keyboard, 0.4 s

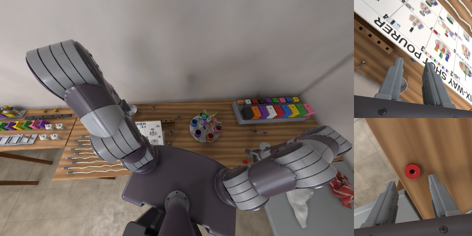R 510 856 142, 0 100 0, 19 0 98, 48. L -292 594 331, 1 100 1, -83 1 -56, 32. Base. Camera 922, 0 87 49, 100 0 0

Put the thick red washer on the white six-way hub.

L> a16 r1 s2 q2
